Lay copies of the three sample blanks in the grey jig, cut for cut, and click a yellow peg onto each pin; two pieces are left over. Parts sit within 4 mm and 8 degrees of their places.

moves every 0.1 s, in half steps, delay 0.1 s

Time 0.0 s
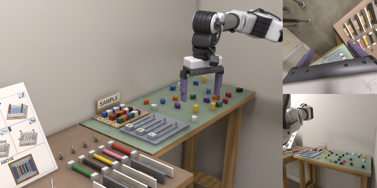C521 R547613540501600499410500457110e603568610

hold
B501502501
B505507503
B510514507
B514521511
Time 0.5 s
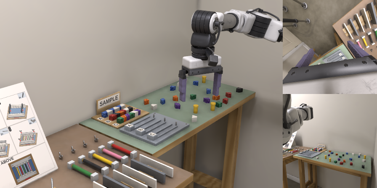C521 R546612539500600499410500457110e601568609

B518527514
B522532516
B525536518
B526540519
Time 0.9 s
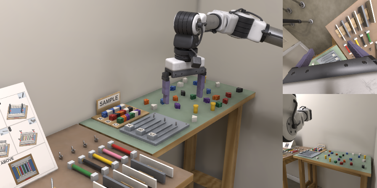C521 R531612534500600499412500453110e586568607

B527542520
B527542521
B527541521
B526539519
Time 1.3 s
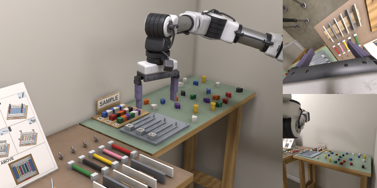C521 R510613526501600499415500447110e561568602

B524535517
B521531515
B517526513
B513520510
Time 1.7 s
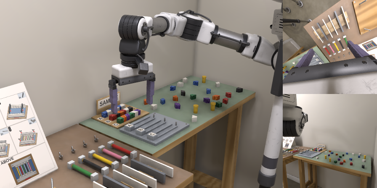C521 R495613519501600499417500444110e540568597

B509513507
B505506503
hold
hold
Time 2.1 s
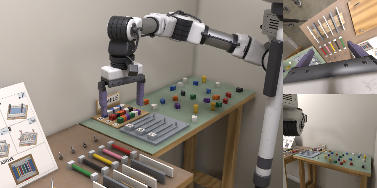C521 R488613515501600499419500442110e531568594

hold
hold
hold
hold
R502500505500502500460
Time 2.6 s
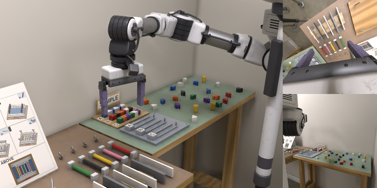C521 R488613515501600499419500442110e531568594

R504500514500504500460
R508500532501510503460
R514500553500518504460
R520500582500528504460
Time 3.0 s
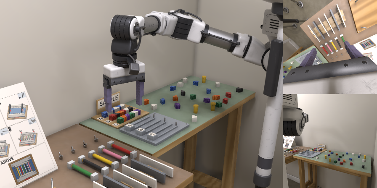C521 R489613520499600500416499446084e531568598

R527500604500536504460
R530500618501540507465
R534500624501542507500
R534500624499542506500
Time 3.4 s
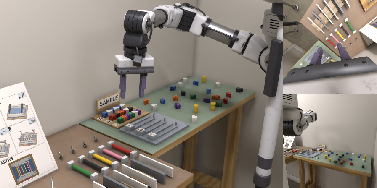C521 R495613542494600500405494470041e537565619

R533500626499542506500
R533500626498544508500
R533500626498544508500
R531500625496542507500
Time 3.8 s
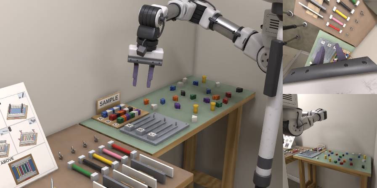C521 R502613569488599501401488502035e552562643

R531500625496542507500
R534500624496542507500
R534500624496542507500e604512567
R532504623495542509500e607522562
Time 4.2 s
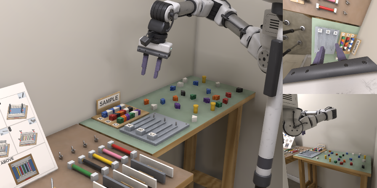C521 R509613595483599503407483532035e573563661

R531510625495542509500
R532520623493540508500
R534530624493540508500
R534542624492542510500
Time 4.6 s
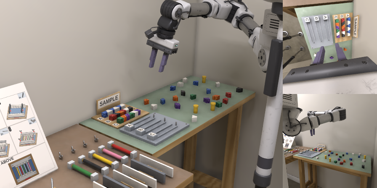C521 R514615618478598504420480556035e597568673

R531550625492542510500
R532556623491540509500
R532556623491540509500
R534556624490540510500
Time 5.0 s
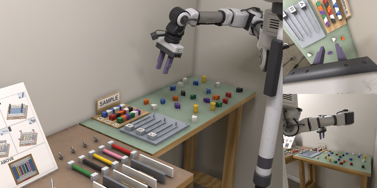C521 R522626648473596505445480581035e620578678

R534556624490540510500
R532558623490540510500
R532556623490542510500
R534556624490540510500e548556488
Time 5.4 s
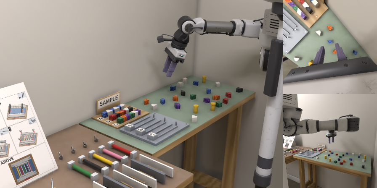C521 R529638674467594506472485595035e637589677

R534556624487540511500
R530556622487538511500
R530556618488538509500
R526554601491532509500
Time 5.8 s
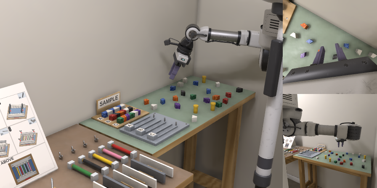C521 R536650700462592507502493600035e645600674

R520550582491526509500
R514542553494518506500
R508530532498510503500
R502518513
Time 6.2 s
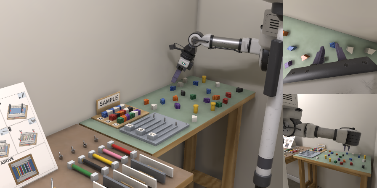C521 R540660715459591508519500598035e646608673

R500508504
hold
R498502499
hold
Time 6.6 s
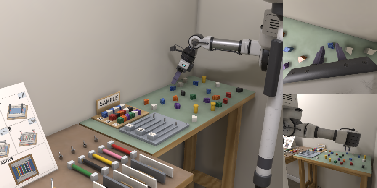C521 R540662717458590508520500598035e646609673

hold
hold
R497510501
R497520501500502500500
R497532501
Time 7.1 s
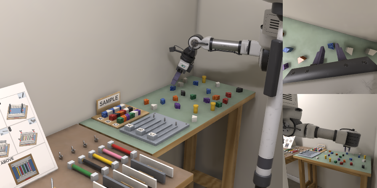C521 R539664717458590509520500598035e646610673

R497534501500500500479
R497524501500500500500
R499512502
hold
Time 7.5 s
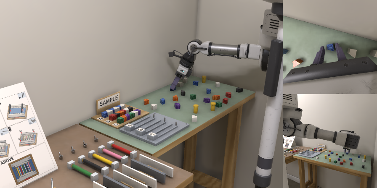C521 R539669717458590509520500598035e645613673

R500502500
hold
hold
R500502500500500500494
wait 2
R500494500
R498484499
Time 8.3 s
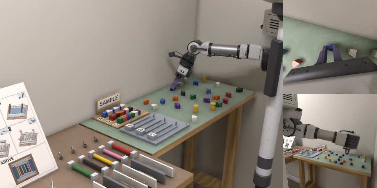C521 R539670717458590509520500598019e645613672

R498470495
R496460486499496497500
R488458468499490497500
R477462443500484496500
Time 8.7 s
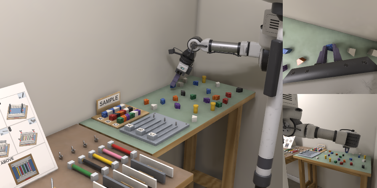C521 R539664716459591508520500598019e645610673

R465472414498476495500
R457482392497470494500
R452494377497468494500e465498510
R449498373497466494500e455498511
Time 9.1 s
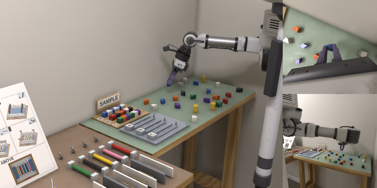C521 R533658702461592503506500600019e642606675

R449500371497464494500e443500512
R451500370496462495500
R451502370495464497500
R449500371495464497500
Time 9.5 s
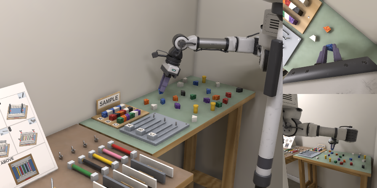C521 R521658672467594490478502597019e632606677

R449500371494464499500
R451500370494464499500
R451500370493464501500
R449500371492464502500
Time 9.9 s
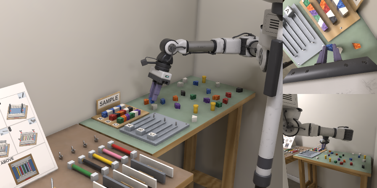C521 R511658644472594478453506588019e615606678

R449500373492466502500
R452502377491466504500
R458502394493472505500e424524476
R467502415495478504500e437520477
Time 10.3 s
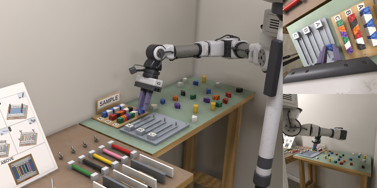C521 R500658617478592467432510573019e595608675

R478502444496484503500e459510484
R486502467496490503500
R494502485
hold
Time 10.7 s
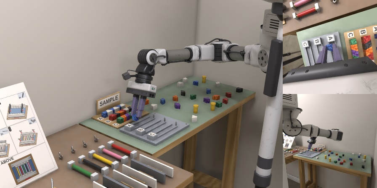C521 R495658604481590462424511564019e585611671

hold
hold
hold
R499504502
R497510505498502499500
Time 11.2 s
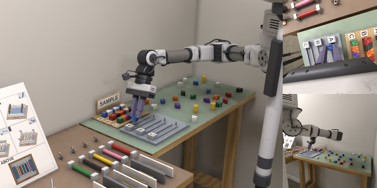C521 R495659603481590461423511563019e585611671

R497516505
R497518505498502499500
R499520502498502499500
R500520500497500496500
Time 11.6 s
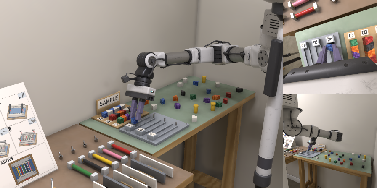C521 R494662604481590460424512564019e585613671

R500518500
R497512501
R494506503
R492504502503500504500
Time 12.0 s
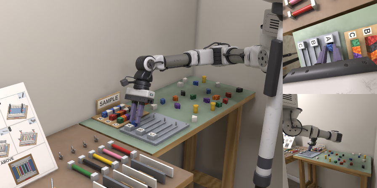C521 R494665604482589459424514563019e585615670

R494506499509500509500
R497506496512500516500
R499506497512502516500
R500504496508500511500
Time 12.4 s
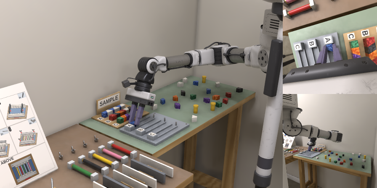C521 R493666604475590465423504564019e586614670

R500502496504500505500
hold
R501502498
hold
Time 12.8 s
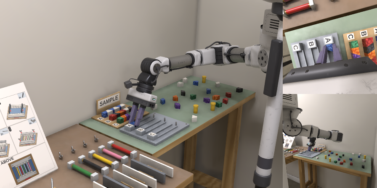C521 R493666603472590468424499564019e587614671

R501502498498500499516
hold
R500502500
hold
hold
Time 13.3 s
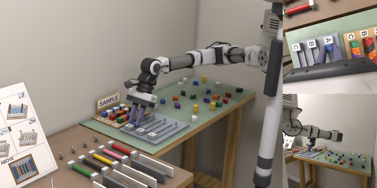C521 R494667603472590467424500564030e587614671

hold
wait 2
R500494500
R500488500
R502480501501502498500
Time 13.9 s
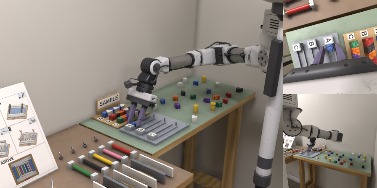C521 R493666603472590467424500565035e587614671

R506476501499508497500
R518474505498520492500
R532476513495534484500
R548482517492552477500
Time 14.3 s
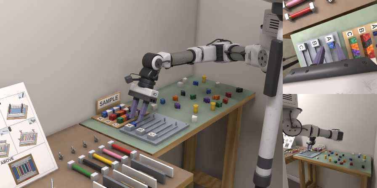C521 R496661604473591469431504572035e587611672

R559490521491566472500
R567496524492576470500
R570498526492580468500
R571500524494582469500e544496511
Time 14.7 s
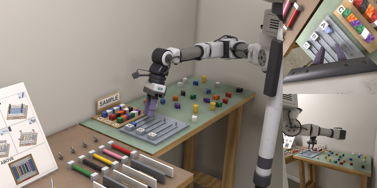C521 R507659608477594474468518593035e595608675

R571500524495582472500e545498509
R571500524497582473500e547492510
R572500527498584474500e547486510
R572500527499584477500
